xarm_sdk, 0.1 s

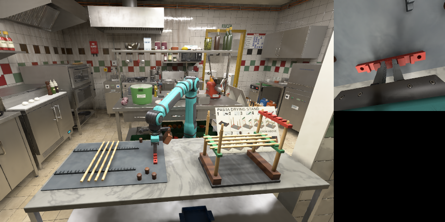R 386 -481 32, 0 -1 -100, -94 34 0, 17. Base. Camera 1146 -753 589, -85 40 -34, 42 91 0
arm.set_servo_cartesian([386.4, -480.8, 32.4, -179.8, -0.4, -110.2])
arm.set_gripper_position(135)
base.move(0.0, 0.0, 0.0)

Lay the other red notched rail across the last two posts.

arm.set_servo_cartesian([386.4, -481.3, 39.0, -179.8, -0.4, -110.1])
arm.set_gripper_position(73)
